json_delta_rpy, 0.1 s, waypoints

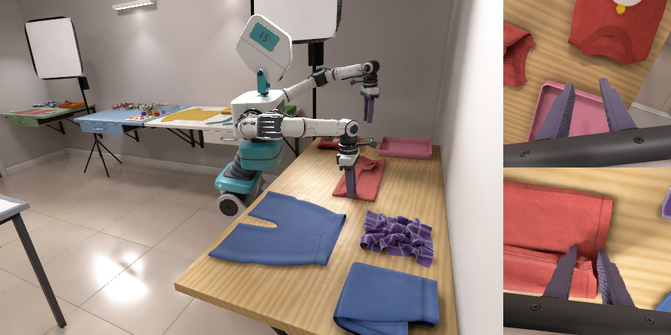R 468 -338 796, 9 -1 -100, -23 -97 -1, 32. L 558 208 944, 0 0 -100, -27 96 -1, 38. Base. Camera 415 -1455 1369, -27 89 -38, 96 26 -8

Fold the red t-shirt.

{"right": {"position": {"x": -0.5, "y": -1.0, "z": -3.3}, "rotation": {"roll": -0.5, "pitch": 0.3, "yaw": -0.2}, "grip": 0.23}, "left": {"position": {"x": 0.7, "y": -0.6, "z": -0.4}, "rotation": {"roll": 0.1, "pitch": 0.1, "yaw": 0.2}}}
